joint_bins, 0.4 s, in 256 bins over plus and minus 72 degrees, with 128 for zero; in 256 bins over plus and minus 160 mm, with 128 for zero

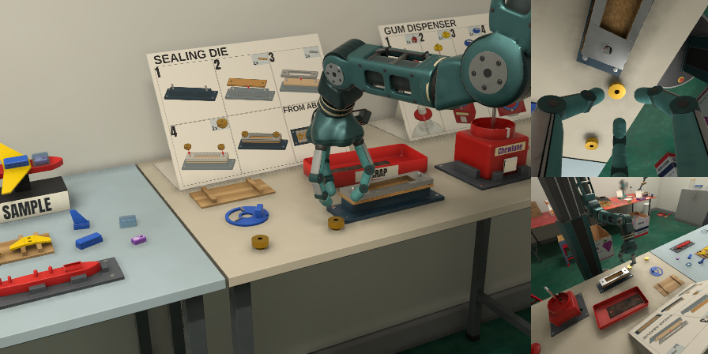R joints 9 8 83 -16 -60 -152, 456 -79 67, -9 5 -99, -84 53 10, 44, tips 0 -30 152, 26 15 153, -26 15 152. Torso joints 835. Base. Camera -125 799 517, 60 -71 -37, -77 -64 -4

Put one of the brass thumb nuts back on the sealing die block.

128 128 125 129 131 127 77 128 128 128 128 128 128 128 128 128 128 128 128 128
